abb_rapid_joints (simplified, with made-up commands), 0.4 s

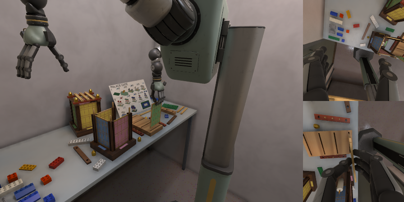R joints 91 58 -121 133 -67 -15 -10, 311 -260 233, -9 2 -100, -98 16 9, 0, tips 0 -11 145, 23 6 147, 0 7 146, -23 7 146. L joints 140 46 -136 109 -73 29 -126, 503 312 498, 1 0 -100, 0 -100 0, 126, tips 0 76 145, 23 -74 147, 0 -74 147, -23 -74 147. Torso joints 914. Base. Camera -96 644 604, 42 -84 -34, -89 -46 4
T_ROB_R: MoveAbsJ [91.1,58.4,-121.4,133.1,-66.9,-14.9,-10.2], v10, fine, tool0;
T_ROB_R: g_MoveTo 0.2;
T_ROB_R: Set_thumb [0.0,-11.1,144.7];
T_ROB_R: Set_index [23.0,6.0,146.6];
T_ROB_R: Set_middle [0.0,6.9,146.3];
T_ROB_R: Set_ring [-23.0,7.4,145.8];
T_ROB_L: MoveAbsJ [140.3,45.6,-135.8,108.7,-73.1,28.6,-126.2], v10, fine, tool0;
T_ROB_L: g_MoveTo 126.1;
T_ROB_L: Set_thumb [0.0,75.7,144.9];
T_ROB_L: Set_index [23.0,-74.0,146.6];
T_ROB_L: Set_middle [0.0,-74.0,146.6];
T_ROB_L: Set_ring [-23.0,-74.0,146.6];
Set_torso [913.7];
Set_base [0.0,0.0,0.0];

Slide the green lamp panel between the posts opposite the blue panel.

T_ROB_R: MoveAbsJ [101.7,54.6,-117.5,138.5,-73.9,-3.9,-14.4], v200, fine, tool0;
T_ROB_R: g_MoveTo 0.0;
T_ROB_R: Set_thumb [0.0,0.9,139.3];
T_ROB_R: Set_index [23.0,-1.5,143.6];
T_ROB_R: Set_middle [0.0,0.6,143.6];
T_ROB_R: Set_ring [-23.0,1.7,143.3];
T_ROB_L: MoveAbsJ [140.1,45.6,-135.8,108.7,-73.1,28.6,-126.2], v10, fine, tool0;
Set_base [-0.1,-0.1,0.0];
